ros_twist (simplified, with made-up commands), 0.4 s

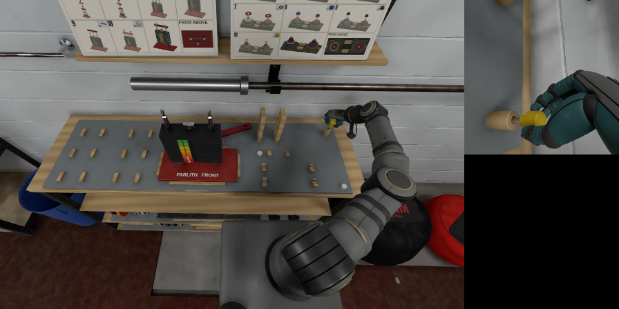R 619 -271 96, 24 -24 -94, 71 70 0, 19, tips 13 22 105, 18 52 106, 3 53 105. Base. Head 0 57. Camera 15 163 787, 54 0 -84, 0 -100 0

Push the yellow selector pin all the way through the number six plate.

twist: {linear: {x: 0.000, y: 0.000, z: 0.000}, angular: {x: 0.00, y: 0.00, z: 0.00}}
gripper: {position: 0.002}
thumb: {thumb_x: 0.002, thumb_y: 0.010, thumb_z: -0.004}
index: {index_x: -0.002, index_y: -0.009, index_z: -0.004}
middle: {middle_x: 0.000, middle_y: -0.006, middle_z: -0.002}
cmd_vel: {linear: {x: 0.000, y: 0.000}, angular: {z: 0.000}}
head: {pan: 0.00, tilt: 0.00}
